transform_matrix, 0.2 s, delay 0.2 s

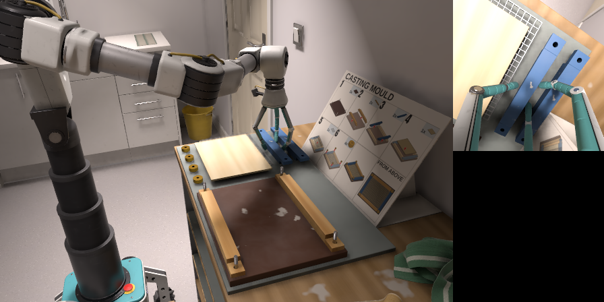R 659 -49 880, 0 0 -100, 100 1 0, 52, tips 0 -32 200, 28 17 199, -28 16 199. Base. Camera 236 -1099 1459, 21 86 -47, 96 -27 -6
matrix: -0.009 1.000 0.000 0.659 1.000 0.009 0.001 -0.049 0.001 0.000 -1.000 0.880; gripper: 0.052; thumb: 0.000 -0.032 0.200; index: 0.028 0.017 0.199; middle: -0.028 0.016 0.199
base: 0.000 0.000 0.000

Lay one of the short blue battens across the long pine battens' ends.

gripper: 0.037; thumb: 0.000 -0.023 0.200; index: 0.021 0.012 0.199; middle: -0.021 0.013 0.199
